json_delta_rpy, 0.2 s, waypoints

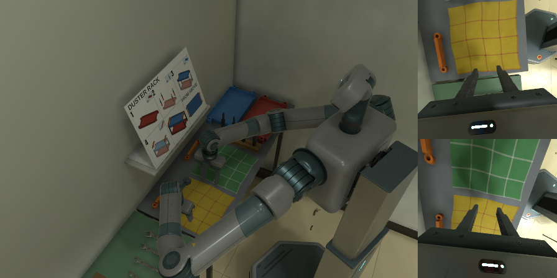R 509 200 74, -1 -1 -100, -93 -37 1, 55. L 435 414 79, 9 -24 -97, -93 -37 1, 55. Base. Camera -320 914 1474, 53 -45 -72, -66 -75 -1

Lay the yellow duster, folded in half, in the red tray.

{"right": {"position": {"x": -2.5, "y": 6.4, "z": -3.2}, "rotation": {"roll": 0.3, "pitch": -0.3, "yaw": -2.3}}, "left": {"position": {"x": -1.4, "y": -3.4, "z": -4.6}, "rotation": {"roll": 0.0, "pitch": -0.7, "yaw": -2.3}}}
